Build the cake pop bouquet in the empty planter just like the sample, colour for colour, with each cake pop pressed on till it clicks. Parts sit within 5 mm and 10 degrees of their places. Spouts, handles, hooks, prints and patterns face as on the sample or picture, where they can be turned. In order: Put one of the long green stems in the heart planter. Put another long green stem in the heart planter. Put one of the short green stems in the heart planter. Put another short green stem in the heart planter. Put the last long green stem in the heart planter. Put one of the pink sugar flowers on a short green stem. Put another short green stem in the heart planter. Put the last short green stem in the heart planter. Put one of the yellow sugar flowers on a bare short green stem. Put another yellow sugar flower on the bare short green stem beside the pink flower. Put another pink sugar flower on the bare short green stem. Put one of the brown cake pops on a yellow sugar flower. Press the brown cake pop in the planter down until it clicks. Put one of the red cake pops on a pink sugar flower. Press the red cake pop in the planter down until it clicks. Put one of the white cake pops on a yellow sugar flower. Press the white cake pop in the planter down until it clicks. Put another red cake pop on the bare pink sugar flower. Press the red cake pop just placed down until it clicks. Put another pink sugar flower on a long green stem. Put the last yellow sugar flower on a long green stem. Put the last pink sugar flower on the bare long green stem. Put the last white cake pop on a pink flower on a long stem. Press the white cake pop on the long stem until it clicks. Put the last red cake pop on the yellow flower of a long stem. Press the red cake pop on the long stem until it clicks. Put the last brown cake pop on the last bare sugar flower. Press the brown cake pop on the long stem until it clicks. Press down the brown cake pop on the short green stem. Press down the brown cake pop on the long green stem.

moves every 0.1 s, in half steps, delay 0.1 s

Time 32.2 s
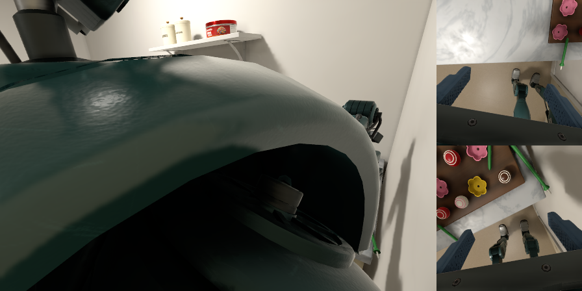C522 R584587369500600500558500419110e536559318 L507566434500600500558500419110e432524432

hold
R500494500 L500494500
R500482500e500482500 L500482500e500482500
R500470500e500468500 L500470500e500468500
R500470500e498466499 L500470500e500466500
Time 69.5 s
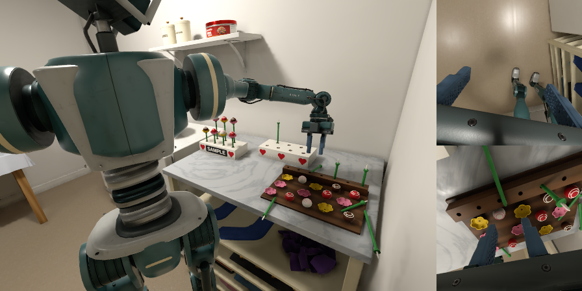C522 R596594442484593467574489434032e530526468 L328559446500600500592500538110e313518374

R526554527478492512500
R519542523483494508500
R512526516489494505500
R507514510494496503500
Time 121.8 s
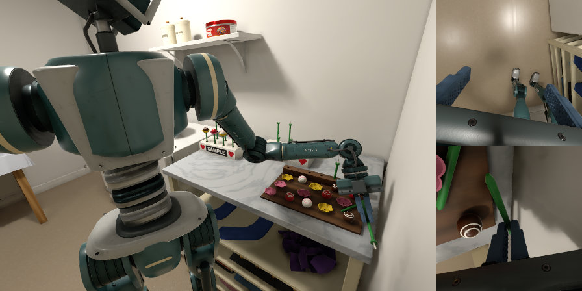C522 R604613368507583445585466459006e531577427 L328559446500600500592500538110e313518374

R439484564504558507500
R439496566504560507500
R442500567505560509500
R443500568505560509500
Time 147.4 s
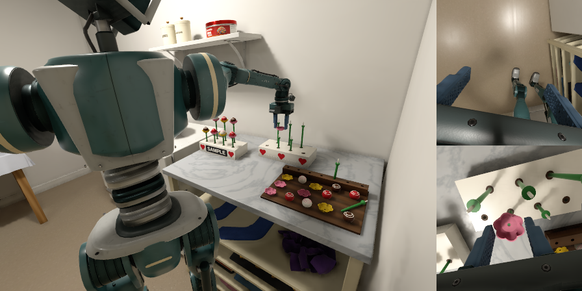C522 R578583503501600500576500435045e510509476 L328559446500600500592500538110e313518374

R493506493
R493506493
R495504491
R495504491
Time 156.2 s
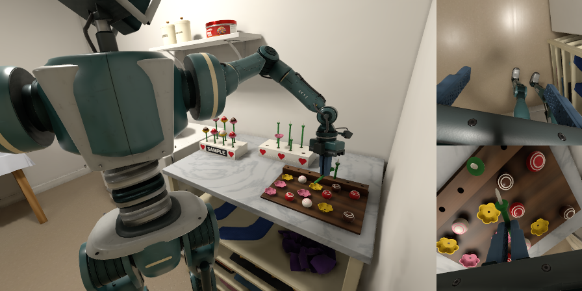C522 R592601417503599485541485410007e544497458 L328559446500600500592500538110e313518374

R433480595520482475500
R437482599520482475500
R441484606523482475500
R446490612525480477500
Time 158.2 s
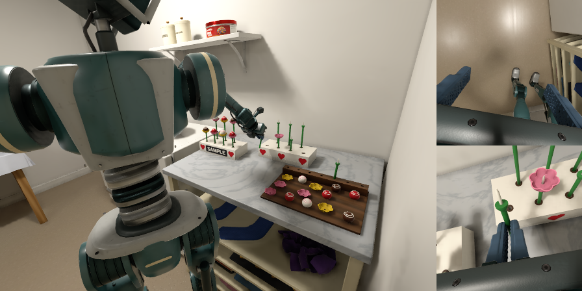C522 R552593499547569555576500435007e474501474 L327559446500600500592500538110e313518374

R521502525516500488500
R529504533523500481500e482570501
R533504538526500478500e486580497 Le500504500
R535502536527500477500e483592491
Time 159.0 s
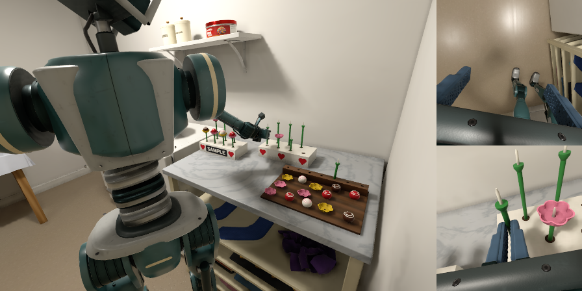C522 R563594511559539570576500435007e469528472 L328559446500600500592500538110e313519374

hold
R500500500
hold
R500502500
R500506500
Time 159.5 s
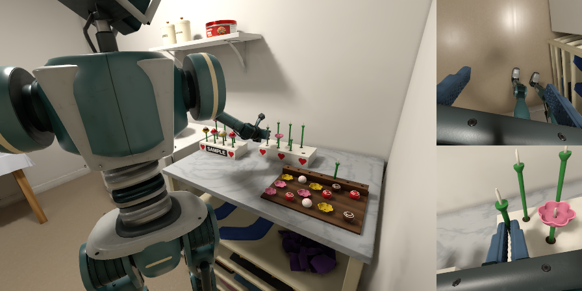C522 R563594511560538571576500435007e468530472 L328559446500600500592500538110e313518374

R500510500
R500510500
R500510500
R500512500
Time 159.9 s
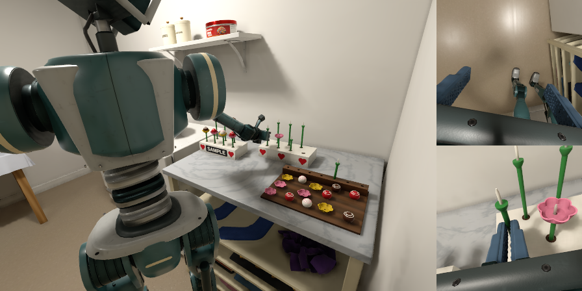C522 R563596511560538571576500435006e469531472 L327559446500600500592500538110e313518374

R500512500
R500512500e494514494
R500510500e490522490
R500510500e489524488
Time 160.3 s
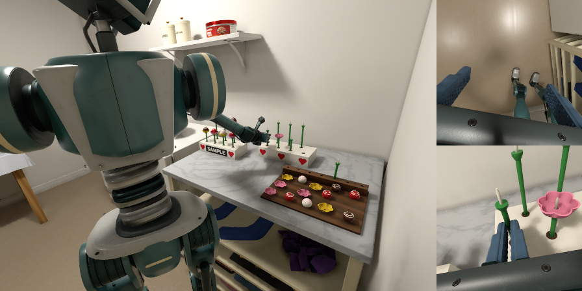C522 R563598511560538570576500435007e468534471 L328559446500600500592500538110e313518374

R500510500
R499512499
R500512500
R500512500
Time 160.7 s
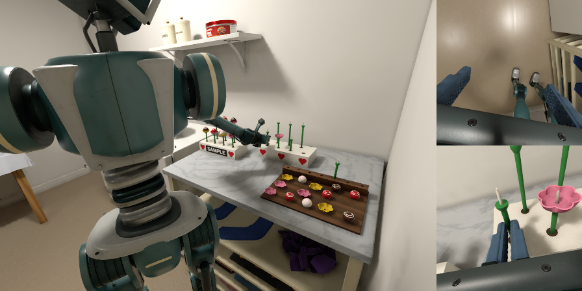C522 R563601511560538571576500435007e467538469 L327559446500600500592500538110e313518374

R500510500
R500510500
R500512500
R499512499
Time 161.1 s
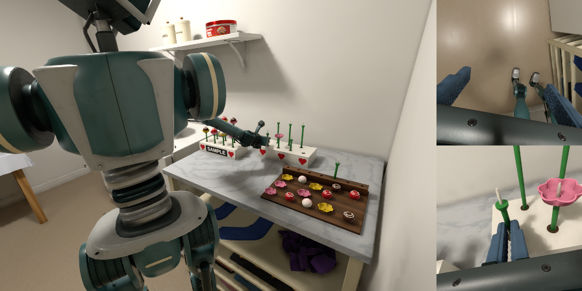C522 R563603511560538571576500435007e468540468 L327559446500600500592500538110e313518374

R499510499
R500510500
R500512500
R501512499
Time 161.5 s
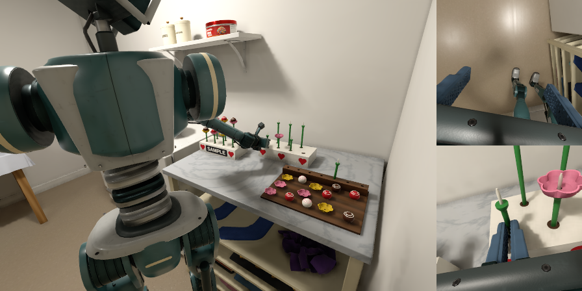C522 R563605511560538571576500435007e468542468 L327559446500600500592500538110e313518374

R500500500
hold
hold
hold
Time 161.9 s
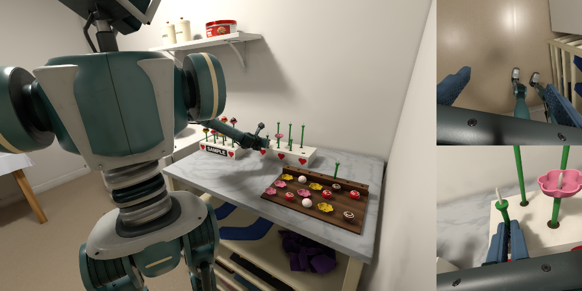C522 R563605511560538571576500435006e468542467 L327559446500600500592500538110e313518374

hold
hold
R500500500500500500514
hold
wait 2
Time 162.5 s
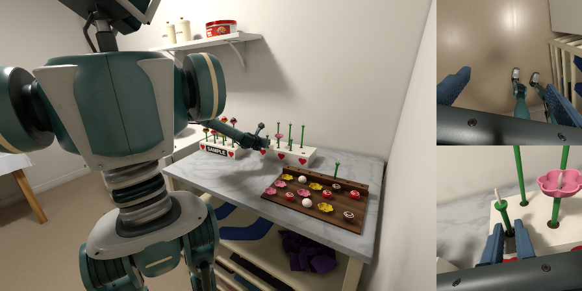C522 R563605511560538571576500435020e468542467 L327559446500600500592500538110e313518374

hold
hold
R495496491
R486490480500500500510
R477480461497500503500
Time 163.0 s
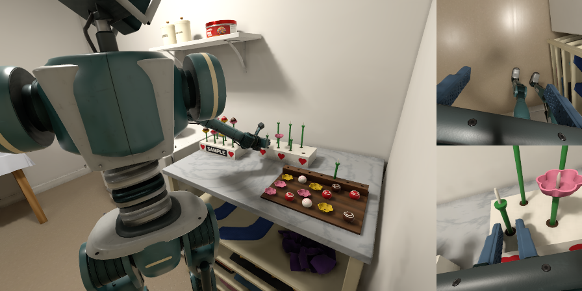C522 R562605510560538571576500435021e467542467 L328559446500600500592500538110e313518374

R477472441493498507500e477468502
R512474425483494514500e522456526
R549480412470492523500e574456543
R569484404463490530500e605464543
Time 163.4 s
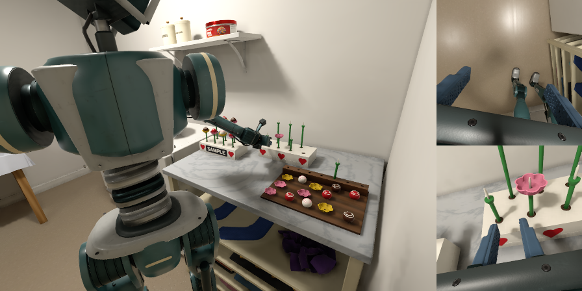C522 R561599496554549568578500438030e465536469 L327559446500600500592500538110e313518374

R569484401461490532500e615474534
R569482398461490529500e618488520
R569480398460490527500e617496507
R569480398458490526500e615504496
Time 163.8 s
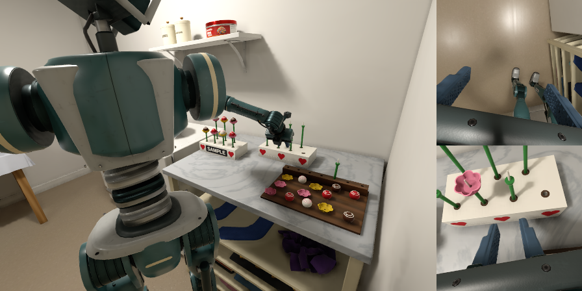C522 R577595474536577553583500444030e489531476 L327559446500600500592500538110e313518374

R569482398458490526500e611512486
R569480398457490524500
R570480397458490523500
R570484397463490522500
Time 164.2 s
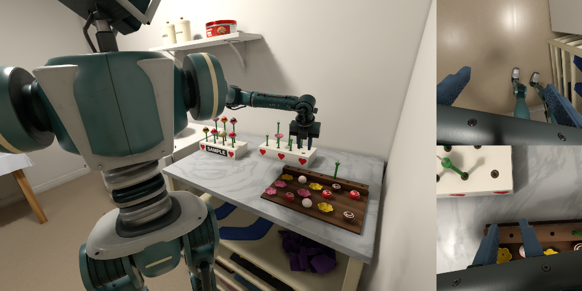C522 R592591452516595527587500450030e514533473 L327559446500600500592500538110e313518374

R567486400467492518500
R560492412473494512500
R551496429480494508500
R535498453487496507500
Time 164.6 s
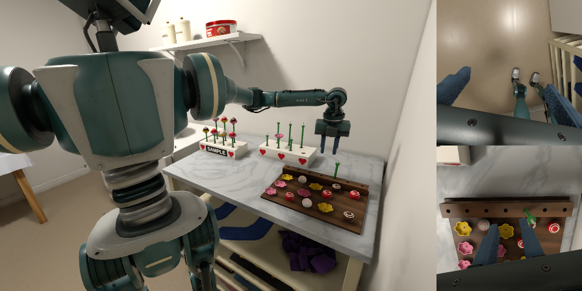C522 R606588431502600505589500455030e535536462 L328559446500600500592500538110e313518374

R520500472493498504500
R510500488
R503500497499500499500
hold
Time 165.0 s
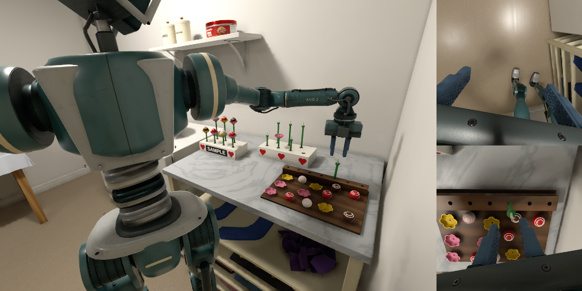C522 R610588426500600500590501457030e542535457 L327559446500600500592500538110e313518374

hold
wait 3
R499502501
hold
hold
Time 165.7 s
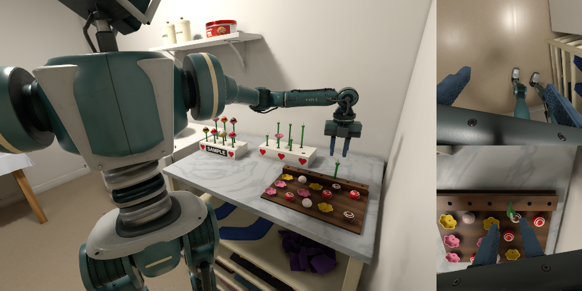C522 R610588426500600500590500456030e542536458 L327559446500600500592500538110e313518374

hold
R504510502
R508522503
R508536500
R506544500
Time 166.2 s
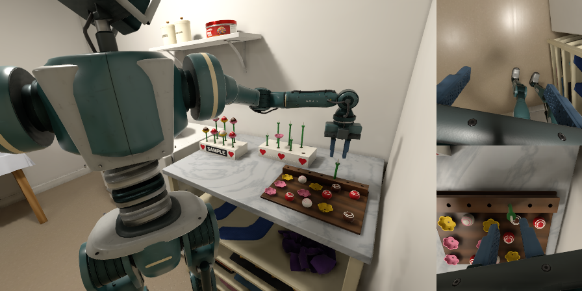C522 R611591426500600500590500457030e542536457 L327559446500600500592500538110e313518374

R503538500
R500526500
R500512500
R500504500
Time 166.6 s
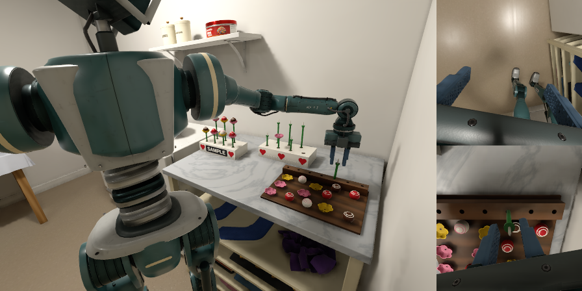C522 R611599426500600500590500456030e543538456 L328559446500600500592500538110e313518374

hold
R500500500500500500478
hold
hold
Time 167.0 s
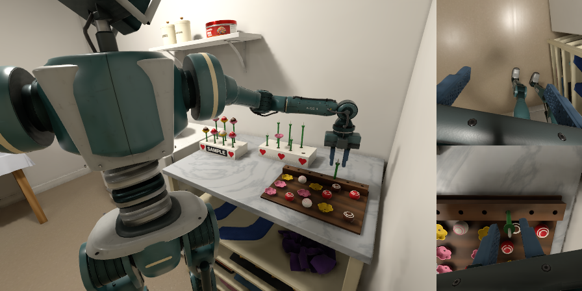C522 R611599426500600500590500456026e543538456 L327559446500600500592500538110e313518374

hold
hold
hold
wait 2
R500490500
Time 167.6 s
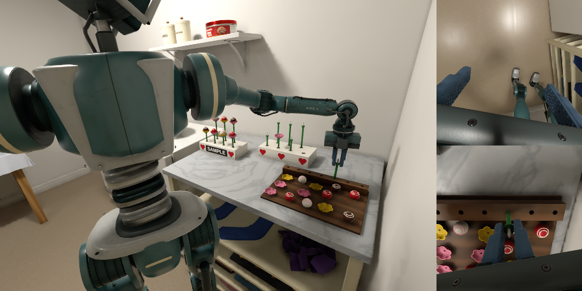C522 R611599426500600500590500456015e543538456 L327559446500600500592500538110e313518374

R500476500
R500456500
R500440503
R495430524500502500500
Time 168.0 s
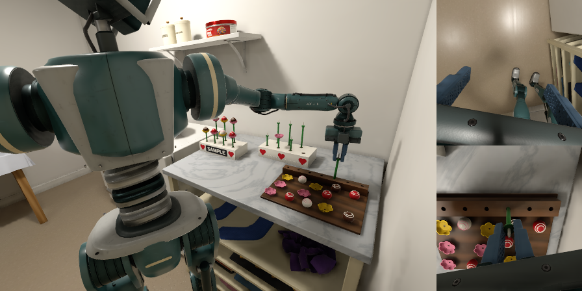C522 R612592426500600500590500456015e543537457 L328559446500600500592500538110e313518374

R488434551500506500500
R481462582501512499500
R476492603501516499500
R476508611501516499500
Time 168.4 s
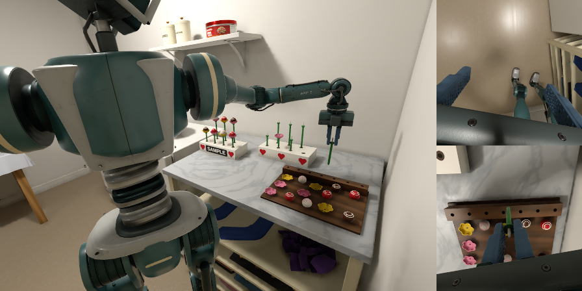C522 R609581440501600500587499451015e538534461 L327559446500600500592500538110e313518374

R476510611501514499500
R476508608500514497500
R478506604502514496500
R481506590503514497500
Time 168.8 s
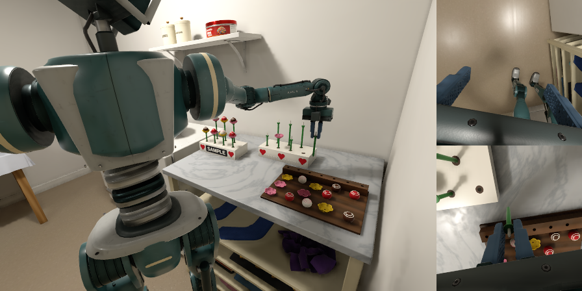C522 R603583464503600500581498441015e528534467 L328559446500600500592500538110e313518374

R484506570501512499500e483490511
R489504549e487492507
R494500528501504499500e493496504
R498500513e497496503
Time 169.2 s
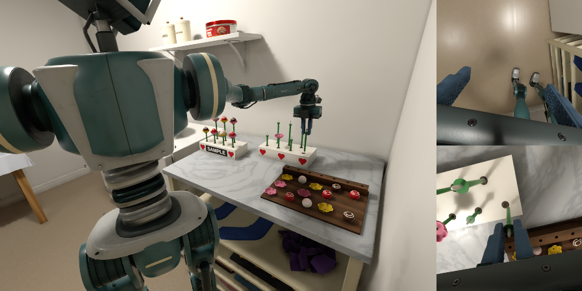C522 R600584478504600500576497436015e524533470 L328559446500600500592500538110e313518374

hold
hold
hold
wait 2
R500504500499500501500
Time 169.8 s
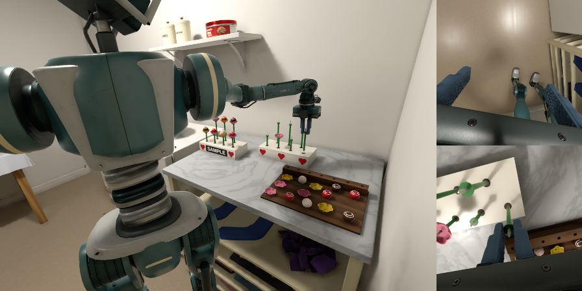C522 R600584479504600501576497435015e523532470 L327559446500600500592500538110e313518374

R500508500
R501510501497500500500
R501510501497500500500
R500512500499500501500
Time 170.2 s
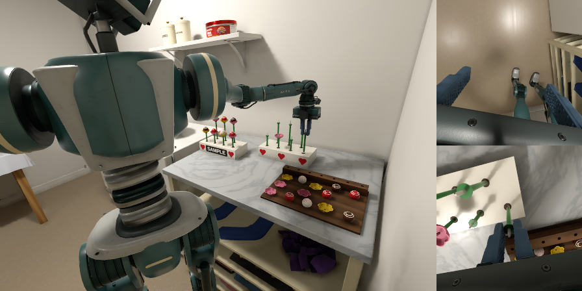C522 R600585479504600499576497435015e524533470 L328559446500600500592500538110e313518374

R500512500
R500510500
R500510500
R500512500
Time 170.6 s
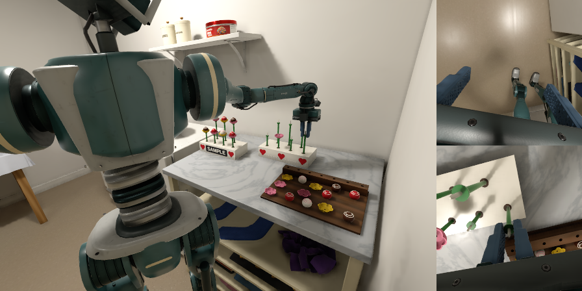C522 R600588479503600499576497435015e524534469 L328559446500600500592500538110e313518374

R500512500
R500510500
R500510500
R500512500
